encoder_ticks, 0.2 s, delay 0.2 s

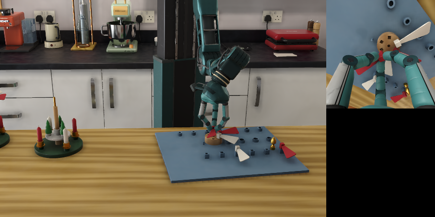R joints 11 17 98 -42 -105 -111, 449 -148 79, 0 -1 -100, 9 100 -1, 10, tips 0 -13 152, 12 7 152, -11 6 152. Torso joints 773. Base. Camera 1500 -803 600, -86 38 -35, 40 92 1
2178,2239,3166,1573,853,783,10,0,-13,152,12,7,152,-11,6,152,773,0,0,2048

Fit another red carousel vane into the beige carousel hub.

2179,2227,3138,1583,886,806,0,0,-3,147,-1,-1,145,1,-1,145,773,0,0,2048
